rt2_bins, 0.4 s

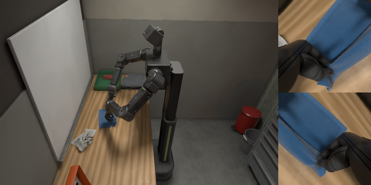R 423 -126 58, -48 1 -88, 87 17 -47, 0, tips 14 31 105, 18 40 105, 3 41 105, -11 38 102, -23 40 92. L 418 51 56, -48 -6 -88, -88 7 47, 4, tips 14 -27 105, 18 -43 106, 3 -43 106, -10 -35 100, -24 -40 91. Base. Camera 214 1279 1254, -2 -81 -59, -100 1 2

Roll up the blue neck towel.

0 147 129 118 126 157 128 255 128 128 128 128 128 128 128 128 128 128 128 128 128 128 128 145 129 118 127 157 128 254 128 128 128 128 128 128 128 128 128 128 128 128 128 128 128 128 128 128
